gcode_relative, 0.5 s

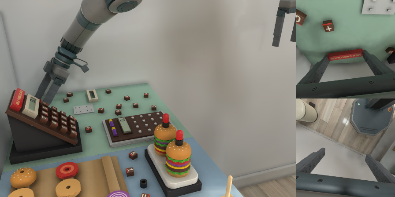R 317 -307 199, 0 0 -100, 0 100 0, 128. L 694 621 22, 8 57 -82, -99 14 0, 105. Base. Camera -257 807 460, 74 -52 -43, -58 -81 0

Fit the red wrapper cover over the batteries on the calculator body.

T2 G91 G1 X-46.0 Y-38.8 Z42.4 A0.3 B-0.2 C-2.2 S95.4
